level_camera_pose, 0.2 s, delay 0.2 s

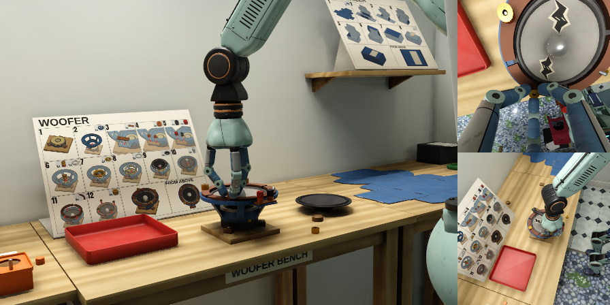R -2 207 942, 0 100 0, 97 0 -25, 14, tips 0 -14 147, 14 8 147, -13 8 147. Base. Camera 321, 0 14 99, 100 3 0
R499552485500600500597500475014t500500500i500500500m500500500 B500500500

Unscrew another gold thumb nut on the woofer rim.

R500552485500600500599500513000t500506496i489494495m508495495
